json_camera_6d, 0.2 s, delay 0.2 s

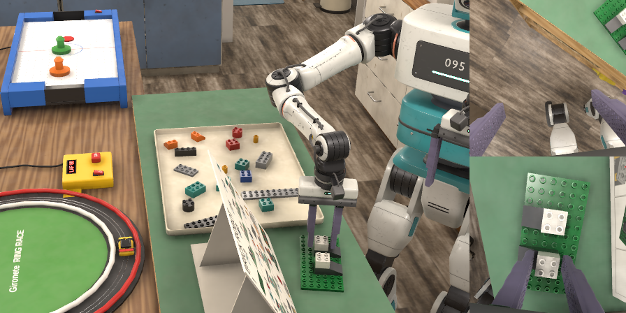R 205 199 1617, -3 86 51, -100 -6 5, 41. L 473 72 1437, -2 86 51, -80 -33 51, 128. Base. Camera 1042, 2 -86 -51
{"right": {"position": [0.205, 0.199, 1.617], "rotation": [-0.070, 0.511, -0.857, -0.997, -0.059, 0.046], "gripper": 0.041}, "left": {"position": [0.473, 0.072, 1.437], "rotation": [-0.604, 0.397, -0.691, -0.797, -0.326, 0.508], "gripper": 0.128}, "base": [0.000, 0.000, 0.000]}

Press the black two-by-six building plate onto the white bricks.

{"right": {"position": [0.179, 0.154, 1.618], "rotation": [-0.186, 0.470, -0.863, -0.983, -0.092, 0.161], "gripper": 0.041}, "left": {"position": [0.473, 0.073, 1.438], "rotation": [-0.604, 0.397, -0.691, -0.797, -0.326, 0.508], "gripper": 0.128}, "base": [0.000, 0.000, 0.000]}
